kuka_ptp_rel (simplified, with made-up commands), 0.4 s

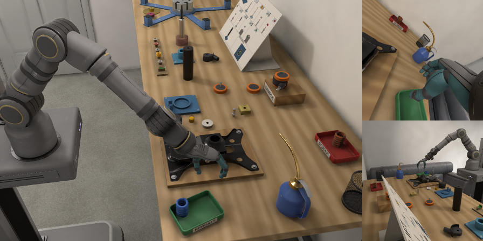R joints 15 31 -11 100 62 7 -58, 568 -212 111, 13 -5 -99, 91 -39 14, 51, tips 13 7 105, 20 71 105, 5 71 105. Torso joints 571. Base. Camera 396 -820 817, 11 76 -64, 99 -15 -1

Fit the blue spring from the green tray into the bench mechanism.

PTP_REL {A1 -1.83, A2 -1.48, A3 -10.09, A4 5.91, A5 0.11, A6 5.46, A7 1.22}
